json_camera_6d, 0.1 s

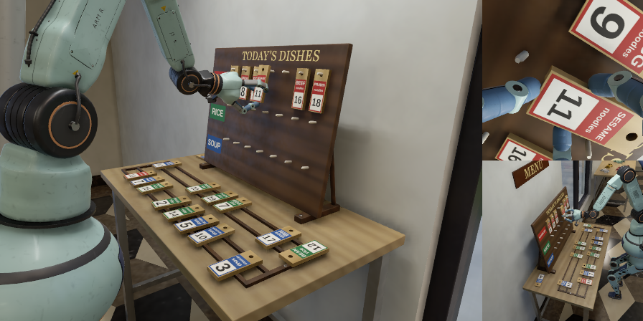R 52 -207 1052, 80 6 60, 19 -97 -16, 48, tips 0 -29 145, 29 16 146, -29 16 146. Base. Camera 1201, 1 -96 -29
{"arm": {"position": [0.052, -0.207, 1.052], "rotation": [-0.568, -0.240, 0.787, 0.194, -0.969, -0.155], "gripper": 0.048, "thumb": [0.000, -0.029, 0.145], "index": [0.029, 0.016, 0.146], "middle": [-0.029, 0.016, 0.146]}, "base": [0.000, 0.000, 0.000]}

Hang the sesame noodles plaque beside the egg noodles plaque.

{"arm": {"position": [0.051, -0.208, 1.054], "rotation": [-0.568, -0.242, 0.787, 0.194, -0.968, -0.157], "gripper": 0.033, "thumb": [0.000, -0.019, 0.142], "index": [0.009, 0.010, 0.139], "middle": [-0.009, 0.009, 0.139]}, "base": [0.000, 0.000, 0.000]}
